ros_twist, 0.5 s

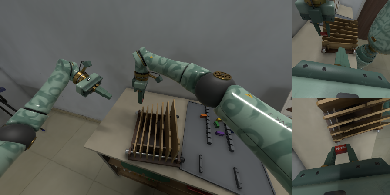R 576 28 947, -13 5 -99, -98 16 13, 33. L 528 175 1009, -27 -82 -50, -95 31 1, 0. Base. Head 0 42. Camera 175 1 1320, 74 0 -67, 0 -100 0

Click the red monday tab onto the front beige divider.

right_twist: {linear: {x: 0.001, y: 0.001, z: -0.032}, angular: {x: 0.00, y: 0.00, z: 0.00}}
right_gripper: {position: 0.023}
left_twist: {linear: {x: 0.000, y: 0.000, z: 0.000}, angular: {x: 0.00, y: 0.00, z: 0.00}}
left_gripper: {position: 0.000}
cmd_vel: {linear: {x: 0.000, y: 0.000}, angular: {z: 0.000}}
head: {pan: 0.00, tilt: 0.00}
